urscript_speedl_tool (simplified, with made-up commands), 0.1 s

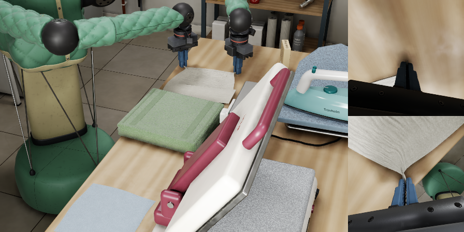R 15 945 1785, 0 100 0, -87 0 -49, 4. L 225 945 1722, 0 100 0, 58 0 -81, 4. Camera 957, -1 56 83, 100 2 0

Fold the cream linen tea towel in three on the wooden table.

right: speedl(in_tool([0.000, 0.000, 0.000, 0.00, 0.00, 0.00]), a=5)
right: rq_move(254)
left: speedl(in_tool([0.000, 0.000, 0.000, 0.00, 0.00, 0.00]), a=5)
left: rq_move(243)
